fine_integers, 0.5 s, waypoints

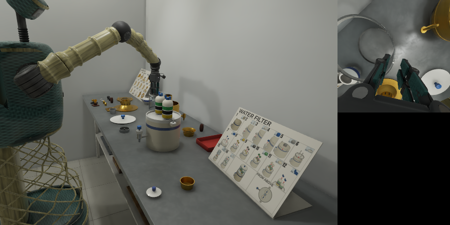R 877 130 172, 0 0 -100, -82 -57 0, 30. Base. Camera 84 -1402 557, 50 81 -31, 86 -51 4
87717,12961,17231,-27832,14553,16,2959,0,0,0

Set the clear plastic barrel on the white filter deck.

88407,13219,11138,-27830,14554,15,2959,-1,0,-2
